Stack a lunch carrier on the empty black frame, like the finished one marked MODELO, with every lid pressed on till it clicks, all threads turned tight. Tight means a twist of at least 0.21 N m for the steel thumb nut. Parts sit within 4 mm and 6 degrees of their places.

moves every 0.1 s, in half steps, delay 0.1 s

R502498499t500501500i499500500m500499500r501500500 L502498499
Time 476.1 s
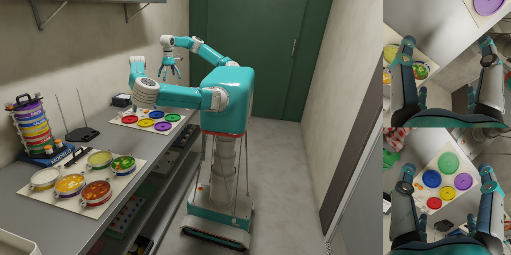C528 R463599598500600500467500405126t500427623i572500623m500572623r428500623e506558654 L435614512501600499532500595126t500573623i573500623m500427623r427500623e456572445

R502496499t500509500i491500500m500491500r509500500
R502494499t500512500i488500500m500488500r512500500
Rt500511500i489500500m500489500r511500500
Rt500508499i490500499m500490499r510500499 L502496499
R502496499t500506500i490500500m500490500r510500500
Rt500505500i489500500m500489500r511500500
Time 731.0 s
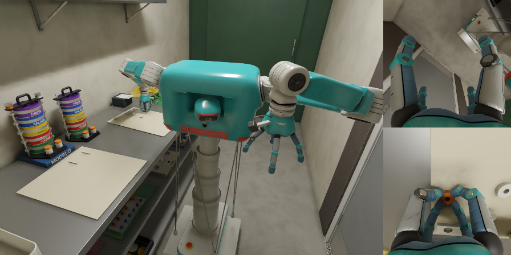C528 R415671627501600500410501456019t500484622i517500622m500517623r484500622e409578566 L556591372501600501405500531126t500573623i573500623m500427623r427500623e621561391

R500496500
R500480500
R500458500
R495434495
R486420487
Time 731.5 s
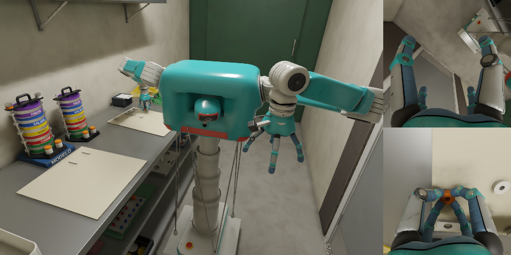C528 R415665627501600500410501456019t500484622i517500622m500517623r484500622e406573564 L556591372501600500405500531126t500573623i573500623m500427623r427500623e621561391

R471418471
R456426454
R445430445
R439432438
R438432437
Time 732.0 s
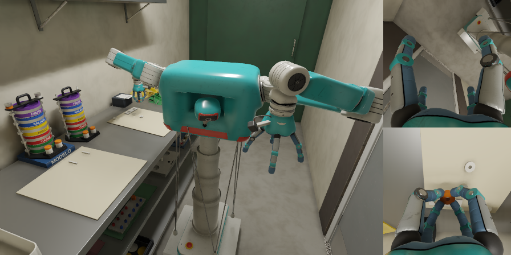C528 R402643615501600500410501456019t500484622i517500622m500517623r484500622e392559549 L556591372501600500405500531126t500573623i573500623m500427623r427500623e621561391

R438434435
R436434437
R436434437
R436434437498502501500
R439434438
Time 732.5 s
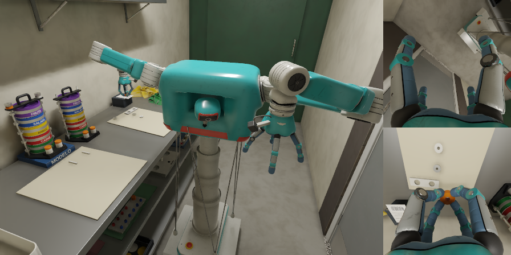C528 R386627599501600500410501457019t500484622i517500622m500517623r484500622e382549528 L556591372501600500405500531126t500573623i573500623m500427623r427500623e621561391

R439434438e483486426
R436436437e487488427
R436436437
R438434437500500500500
R439434438
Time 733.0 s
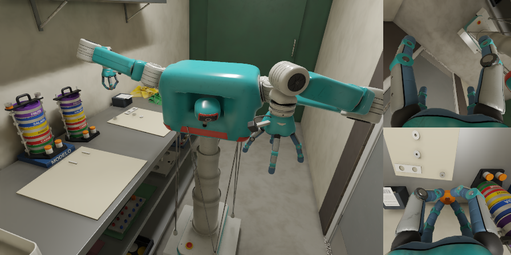C528 R367608580500600501409501458019t500484622i517500622m500517623r484500622e379545509 L556591372501600501405500531126t500573623i573500623m500427623r427500623e621561391

R437434439
R434438436
R433444434
R430454430500502500500
R427466427
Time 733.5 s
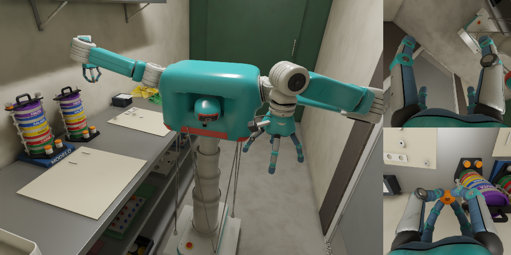C528 R350593564501600501409501458019t500484622i517500622m500517623r484500622e380543496 L556591372501600501405500531126t500573623i573500623m500427623r427500623e621561391

R425478426
R424488424
R422494423
R422496424
R428498431
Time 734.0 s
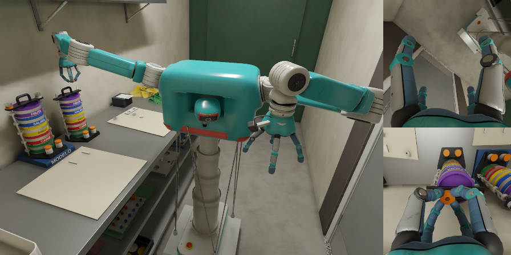C528 R327589541501600501409501459019t500484622i517500622m500517623r484500622e380545492 L556591372501600501405500531126t500573623i573500623m500427623r427500623e621561391

R436502437498500501500
R453512451
R468522468
R480530483t500514492i479499488m501478486r521499488
R492530494
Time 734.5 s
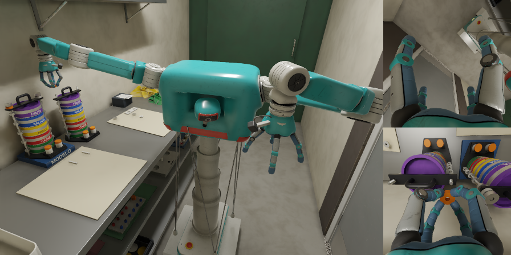C528 R315593529501600501409501459019t500484622i517500622m500517623r484500622e378550494 L556591372501600501405500531126t500573623i573500623m500427623r427500623e621561391

R498518499
hold
hold
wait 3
R501498504i479499488m501478487r521499488
Ri479499488m501478487r521499488
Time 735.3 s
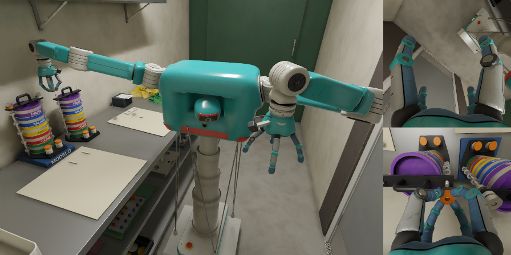C528 R315597529500600501409501458019t500484622i517500622m500517622r484500622e378551494 L556591372501600501405500531126t500573623i573500623m500427623r427500623e621561391

Ri479499488m501478487r521499488
Ri479499488m501478487r521499488
Ri479499488m501478487r521499488
R502498501i479499488m501478487r521499488
R510506497i479499488m501478487r521499488
R517514493i479498488m501478487r521498487e506494469
R515518494i479498488m501478487r521498487
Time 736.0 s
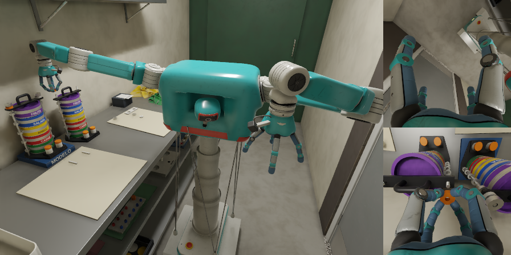C528 R316598529500600501409501459019t500484622i517500622m500517622r484500622e378550490 L556591372501600501405500531126t500573623i573500623m500427623r427500623e621561391

R510516497i479498488m501478487r521498488
R504518501i479498488m501478487r521498488
R501520502i479498488m501478487r521498488
R501522502i479498488m501478487r521498488
R501522502i479498488m501478487r521498488
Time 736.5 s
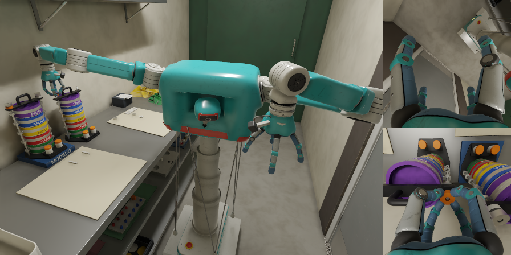C528 R318604528500600501409501458019t500484622i517500622m500517622r484500622e378552488 L556591372501600501405500531126t500573623i573500623m500427623r427500623e621561391

R501514502i479498488m501478487r521498488
Ri479498488m501478487r521498488
Ri479498488m501478487r521498488
Ri479498488m501478487r521498488
Rt500511494i484498491m501483491r516498491
R500498500t500504499i494499498m500494498r506499498
Rt500499500i501500500m500501500r499500500
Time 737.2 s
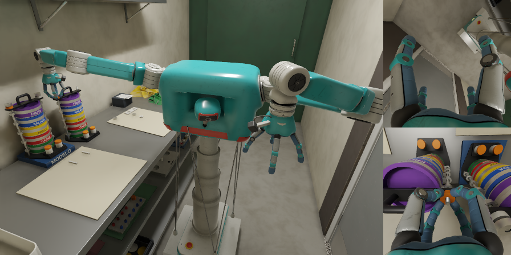C528 R318606528500600501409501458020t500484622i517500622m500517622r484500622e378553487 L556591372501600501405500531126t500573623i573500623m500427623r427500623e621561391

Rt500498500i502500500m500502500r498500500
Rt500497500i503500500m500503500r497500500
Rt500496500i504500500m500504500r496500500
Rt500491500i508500500m500508500r491500500
Rt500490500i508500500m500508500r490500500
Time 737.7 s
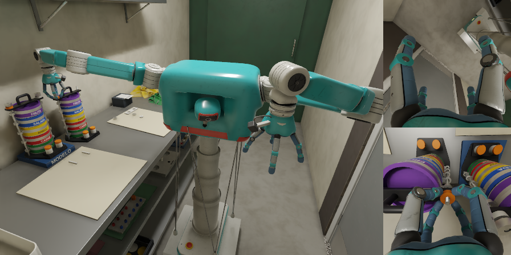C528 R318606528500600501409501458030t500479623i522500623m500522623r479500623e378553487 L556591372501600501405500531126t500573623i573500623m500427623r427500623e621561391

Rt500491500i505500500m500505500r493500500
Rt500497501r496500501
R501496502t500501501i500500501r499500501
R501490502m500500501
R501480502t500502500r501500500
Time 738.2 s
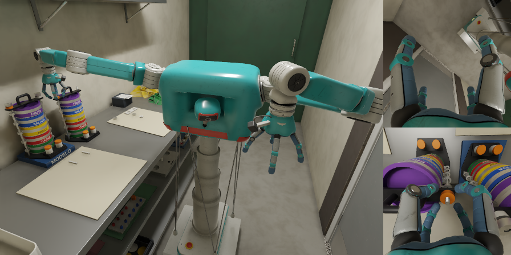C528 R318606528500600501409501458041t500473624i527500623m500527623r472500623e378553487 L556591372501600501405500531126t500573623i573500623m500427623r427500623e621561391

R501458502
R501440502
R509438508
R517444516
R533462528e509474495
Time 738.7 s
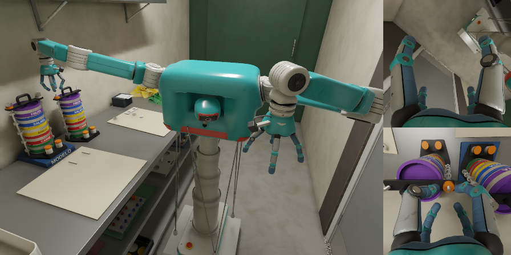C528 R320591530500600501409501458040t500473623i527500623m500527624r473500623e379547489 L556591372501600501405500531126t500573623i573500623m500427623r427500623e621561391

R549480542e513476486
R566490556
R577496567
R583500572
R585502571
